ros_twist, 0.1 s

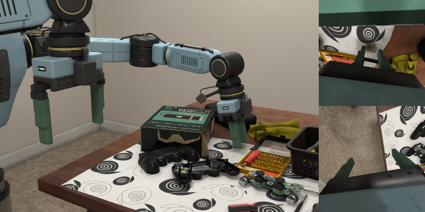R 480 -79 171, 0 0 -100, 0 100 0, 110. L 621 386 17, 23 0 -97, 0 100 0, 35. Camera 904 -483 364, -51 82 -27, 85 53 0

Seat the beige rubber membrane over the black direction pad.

right_twist: {linear: {x: 0.000, y: 0.000, z: 0.000}, angular: {x: 0.00, y: 0.00, z: 0.00}}
right_gripper: {position: 0.110}
left_twist: {linear: {x: 0.000, y: 0.000, z: 0.000}, angular: {x: 0.00, y: 0.00, z: 0.00}}
left_gripper: {position: 0.035}
